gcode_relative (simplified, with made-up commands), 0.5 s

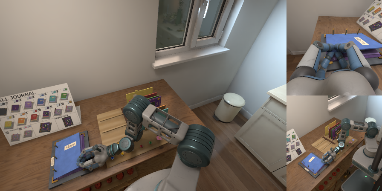R 378 360 58, 10 96 -26, 73 -25 -64, 6, tips 0 -12 156, 12 0 157, 0 13 157, -12 0 157. Base. Camera 18 135 793, 69 -24 -69, -33 -94 0

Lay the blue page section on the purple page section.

G91 G1 X0.0 Y0.0 Z0.0 A0.0 B0.0 C0.0 S30.4
M100 (thumb) 0.0 -17.4 3.9
M100 (index) 23.2 0.0 5.8
M100 (middle) 0.0 22.4 6.2
M100 (ring) -23.0 0.0 6.1
